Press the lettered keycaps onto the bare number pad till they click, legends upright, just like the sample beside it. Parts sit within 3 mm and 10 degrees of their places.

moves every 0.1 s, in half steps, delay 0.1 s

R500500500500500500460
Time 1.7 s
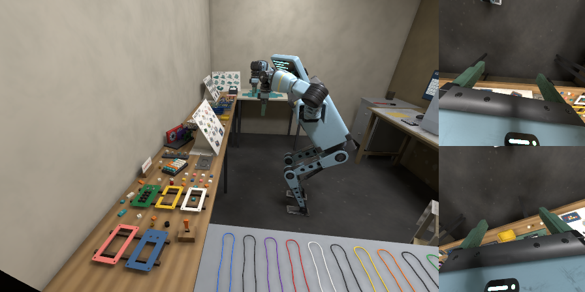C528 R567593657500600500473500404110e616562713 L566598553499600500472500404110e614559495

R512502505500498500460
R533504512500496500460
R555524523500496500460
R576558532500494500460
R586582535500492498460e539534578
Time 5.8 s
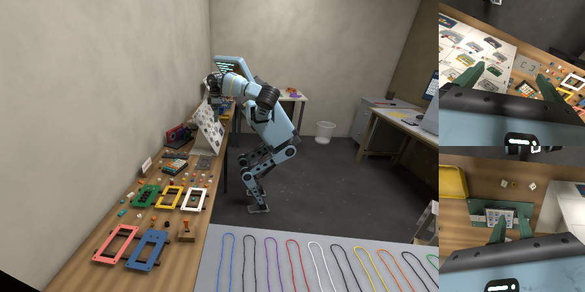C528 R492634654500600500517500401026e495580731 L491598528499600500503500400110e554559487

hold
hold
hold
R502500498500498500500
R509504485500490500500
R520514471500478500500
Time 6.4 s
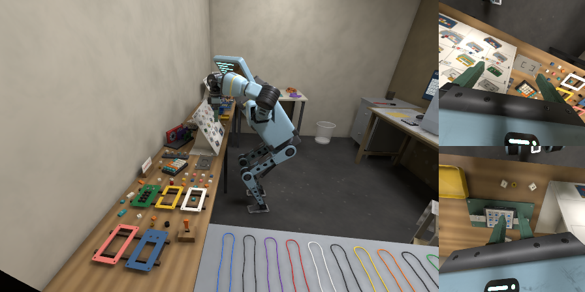C528 R492634653500600500518500402026e495580731 L491598528499600500503500400110e554559487

R533536452500464500500
R541558442498456500500
R537560450498460500500e462520438
R528552462500470498500
R517536477500482498500
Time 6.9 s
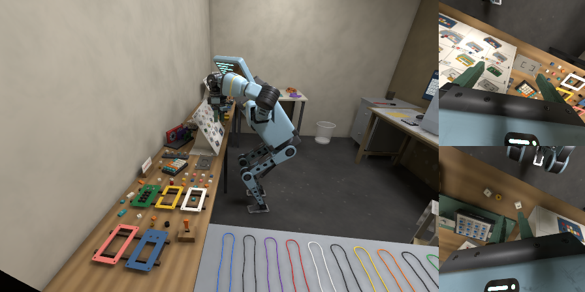C528 R501646641500600500550500413026e485584717 L491598528499600500503500400110e554559487

R509524487498492500500
R504514496
R500508500500500500500
hold
hold
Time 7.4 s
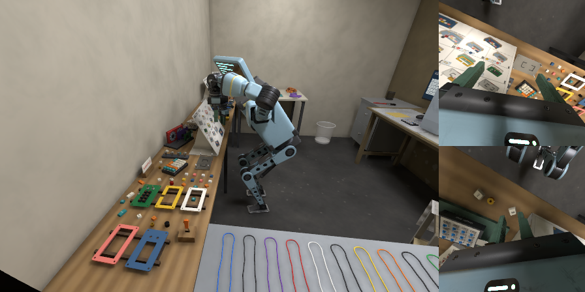C528 R502651638500600500555500416026e482587712 L491598528499600500503500400110e554559488

hold
R504516500500498500500
R506532500500496500500
R506532500
R502522500
hold
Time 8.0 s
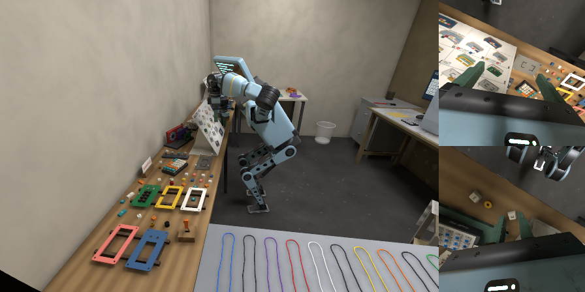C528 R503656638500600500556500417026e481590711 L491598528499600500503500400110e554559487

R500502500
hold
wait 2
R500504500
hold
R500504500
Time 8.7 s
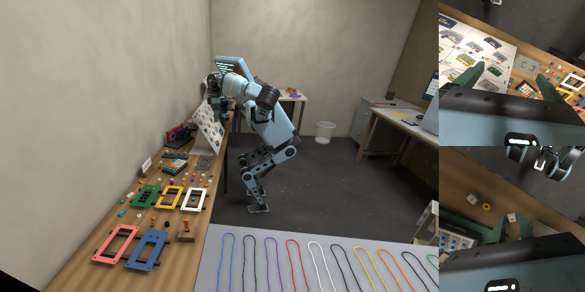C528 R503658638500600500556500417026e481592711 L491598528499600500503500400110e554559487

R500504500
R500506500
R500506500
R500504500
R500504500
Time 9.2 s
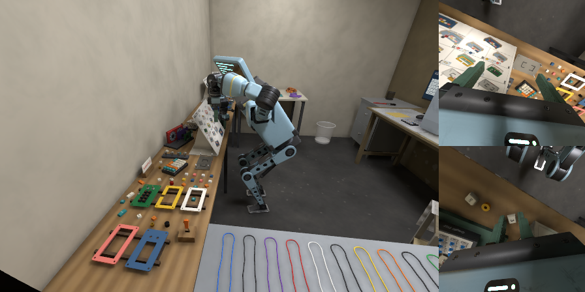C528 R503659638500600500556500417026e481593711 L491598528499600500503500400110e554559487

R500504500
R500504500
R500504500
R500506500
R500500500
hold
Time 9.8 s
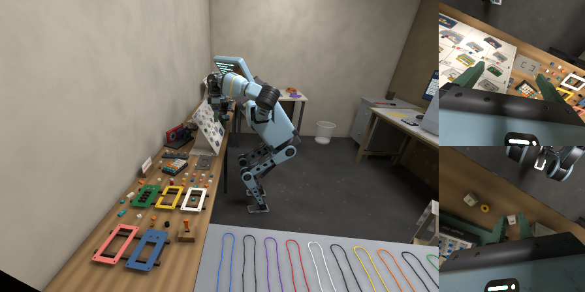C528 R503660638500600500556500417026e481593711 L491598528499600500503500400110e554559487

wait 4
R500500500500500500474
hold
hold
hold
R500498500
R500488500
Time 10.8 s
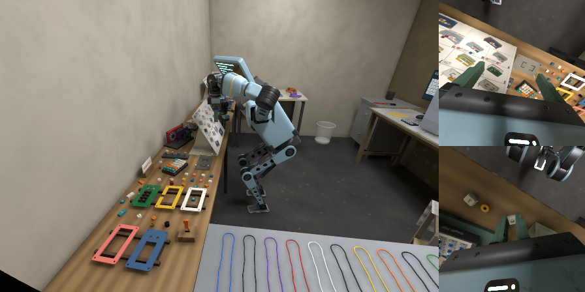C528 R503660638500600500556500417017e481593711 L491598528499600500503500400110e554559487

R500474500
R500448500
R498424502
R487424513502512498500
R469434526504526496500e526462537
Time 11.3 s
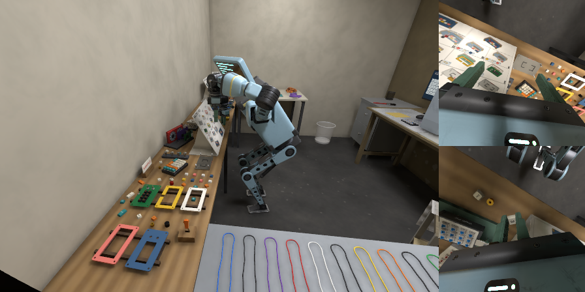C528 R503649638500600500556500417017e483587713 L491598528499600500503500400110e554559487

R448444541504544492500e533474552
R431452550505562488500e534490560
R423464551503572488500e531498550
R420474543503574488500e524498537
R420482533501578490500
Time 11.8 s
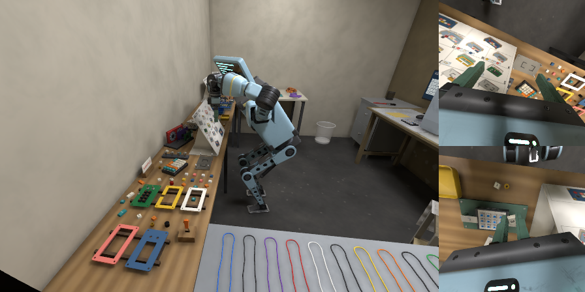C528 R488634649509600500513499401017e491582726 L491598528499600500503500400110e554559487

R419490525500580492500
R419496519500582494500
R420502509498582496500e502498502
R424508496500582500500e496496492
R425512488502584504500e489496483
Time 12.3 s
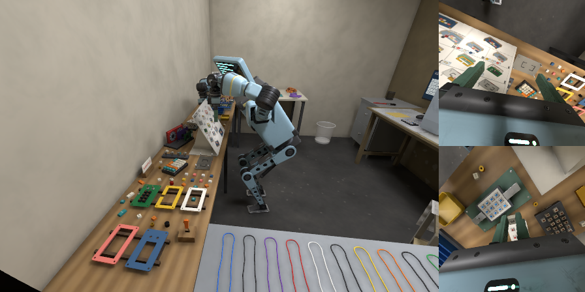C528 R466631655515598489440500420017e493583730 L491598528499600500503500400110e554559488

R427522478504584506500e482492469
R430526468508582506500e475490455
R437534454514578505500e466490434
R445542445518572505500e461490414
R461546448518554503500e467494418
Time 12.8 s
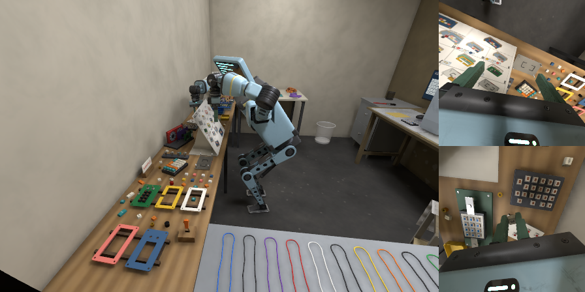C528 R446637649502599489401501487017e487581719 L491598528499600500503500400110e554559488

R478544459514534501500e474504433
R491538478508518502500
R498528492
R502516498
R502508500
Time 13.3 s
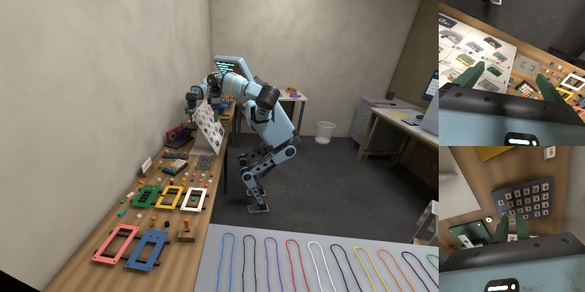C528 R440648640500600500402500518017e481582705 L491598528499600500503500400110e554559487

hold
hold
hold
R498506496
R494512494
R496516496
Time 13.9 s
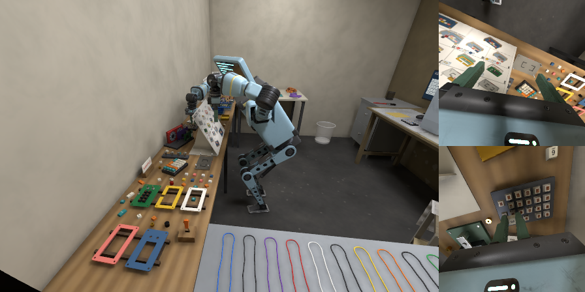C528 R440650640500600500402500518017e481583704 L491598528499600500503500400110e554559487

R498514498
R500508500500498500500
R500504500
hold
hold
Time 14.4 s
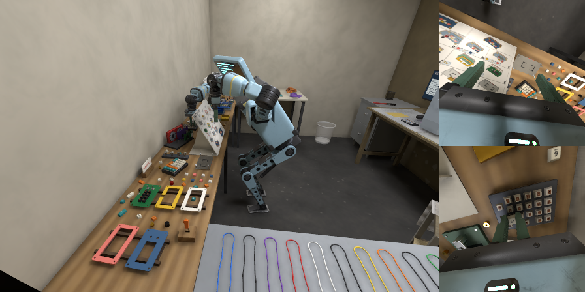C528 R440652639500600500401500517017e480584704 L491598528499600500503500400110e554559487

R500500500
R502498500
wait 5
R498500498
R496500498500502498500
hold
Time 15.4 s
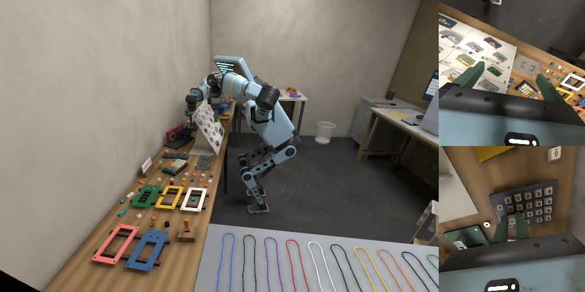C528 R440652639500600500401500517017e480584704 L491598528499600500503500400110e554559487

hold
hold
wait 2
R500500500500500500510
R500500500500500500505
hold
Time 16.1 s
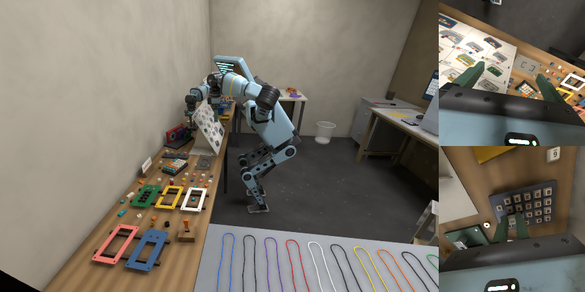C528 R439652639501600500402501518020e480584703 L491598528499600500503500400110e554559487

hold
R500494502
R502486506500500502500
R504484506
hold
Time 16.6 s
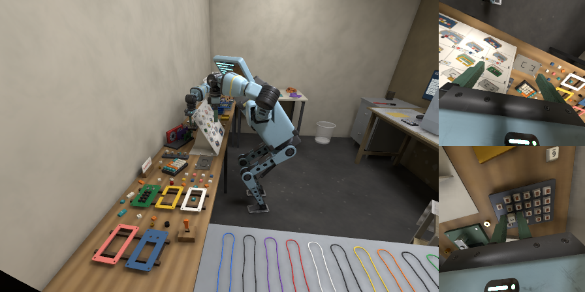C528 R439651640500600500402500518022e481584704 L491598528499600500503500400110e554559487

R500498500
hold
hold
R500500500500500500478
hold
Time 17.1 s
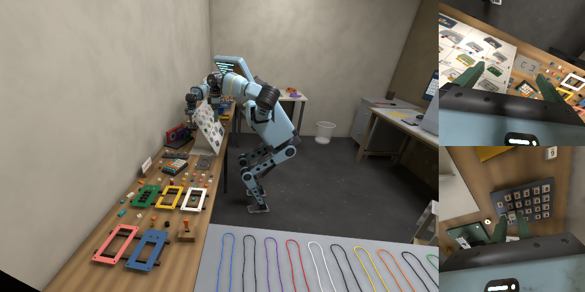C528 R440650640500600500402500518022e481583704 L491598528499600500503500400110e554559487

hold
hold
R500506500
R500518500
R500522500
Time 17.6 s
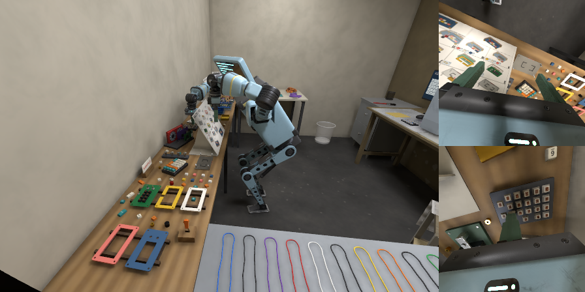C528 R440650640500600500402500518000e481583704 L491598528499600500503500400110e554559487

R500520500
R500514502
R500502502
R500496502
hold
